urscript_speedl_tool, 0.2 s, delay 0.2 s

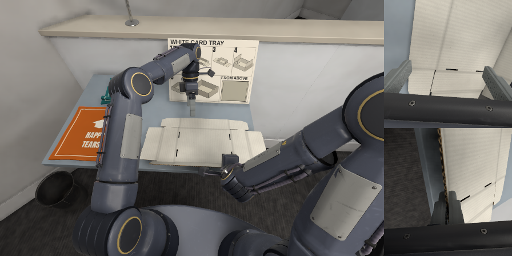R 122 626 276, 3 82 57, 4 -57 82, 2. L -4 582 526, 2 89 -46, 12 -46 -88, 110. Base. Camera 695, 0 81 59, 100 0 0

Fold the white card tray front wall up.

speedl(in_tool([0.000, -0.001, -0.002, -0.01, -0.01, 0.00]), a=5) # right
rq_move(255) # right
speedl(in_tool([0.006, -0.026, -0.017, -0.08, -0.08, 0.31]), a=5) # left
rq_move(0) # left
set_base([0.000, 0.000, 0.00])
